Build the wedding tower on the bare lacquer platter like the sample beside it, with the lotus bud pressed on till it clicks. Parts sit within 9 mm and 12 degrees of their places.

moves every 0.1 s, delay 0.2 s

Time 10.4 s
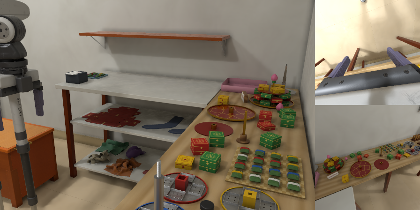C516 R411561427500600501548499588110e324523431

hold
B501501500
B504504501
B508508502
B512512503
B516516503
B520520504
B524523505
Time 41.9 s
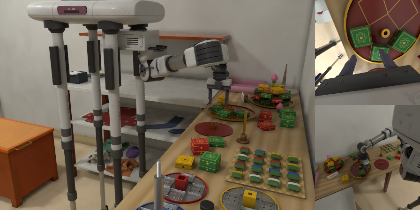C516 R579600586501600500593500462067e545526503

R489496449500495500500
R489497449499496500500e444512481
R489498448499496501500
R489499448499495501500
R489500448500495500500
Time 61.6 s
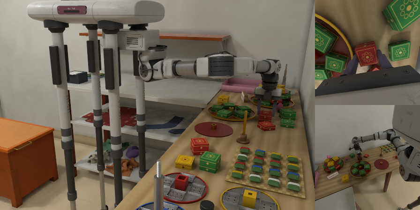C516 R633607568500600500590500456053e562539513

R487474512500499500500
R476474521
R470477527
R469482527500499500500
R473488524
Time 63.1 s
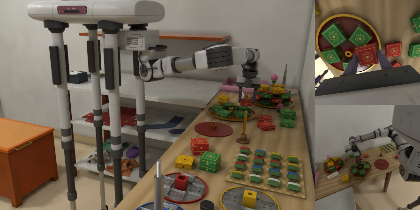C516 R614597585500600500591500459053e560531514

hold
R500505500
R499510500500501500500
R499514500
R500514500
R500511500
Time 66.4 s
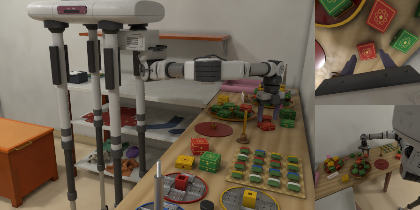C516 R625606545500600500597500524066e548541501

hold
hold
hold
R499505500501500499497
R499510500
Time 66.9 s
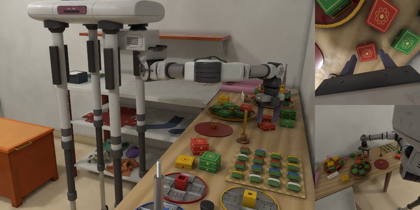C516 R625607545500600500597500524066e548542501

R500512500
R500511500
R500507500
R500503500500500500497
R500501500
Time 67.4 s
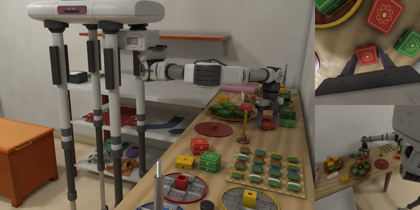C516 R625612545500600501597499524063e547545500

R500501500500500500497
hold
R500500500500500500497
hold
R500500500500500500497
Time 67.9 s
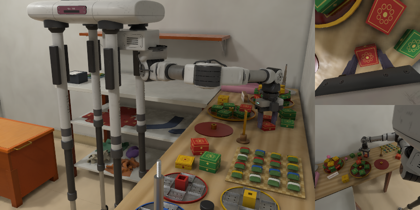C516 R625613545500600501597499524055e547545500

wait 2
R500496500
R498485501
R494474506500502501500
R483470518500506501500
R472472528500510500500e492484498
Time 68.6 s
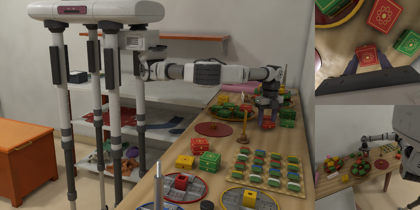C516 R624609545500600501597499524053e547544500

R466475533499512500500e492485498
R464478536500513500500e494484500
R464481537500513500500
R465485535500512500500
R470489531500510501500
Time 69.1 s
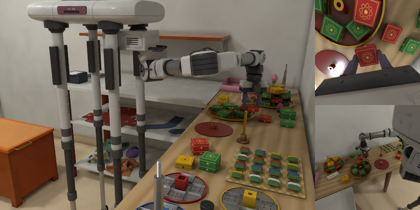C516 R609595561500600500600500504053e544535500

R476495524501508501500
R485503515501506500500
R492509508
R497512504
R500512501
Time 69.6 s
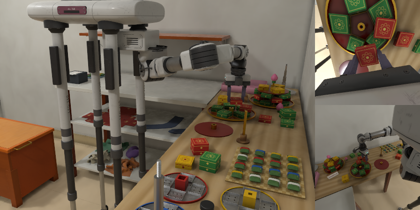C516 R596592574500600500599500489053e544529501

R500509500
R500506500
hold
hold
hold
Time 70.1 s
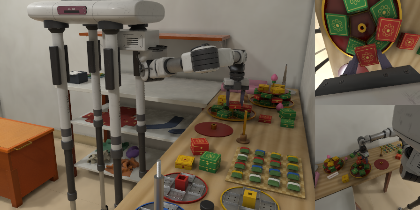C516 R596597575500600500599500489053e545531501

R500505500
R500511501500501500500
R500514501
R500514500
R500511500
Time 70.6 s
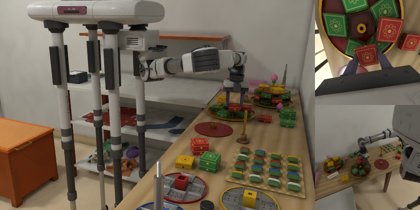C516 R596600575500600500599500488053e545532501

R500507500500500500513
R500503500
hold
hold
hold
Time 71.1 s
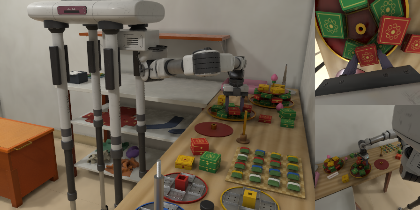C516 R596605575500600500599500488063e546534501

hold
R501488500500499500500
R503477499500497500500
R509480498500491500500
R515489497500485501500
R519496497500482501500
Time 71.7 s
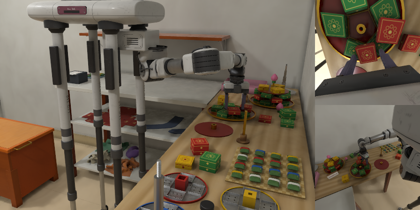C516 R597600575500600500599500490066e546532502

R519498497500481500500
R519498497499481499500
R519499497499481500500
R519500497500481500500
R520501496500482500500
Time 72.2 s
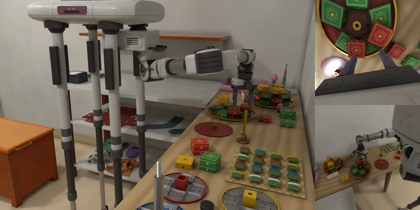C516 R606596573500600500598500522066e549534504

R519501496500482500500
R519502497500481500500
R519502497500481500500
R519503497500481500500
R519503496500481499500
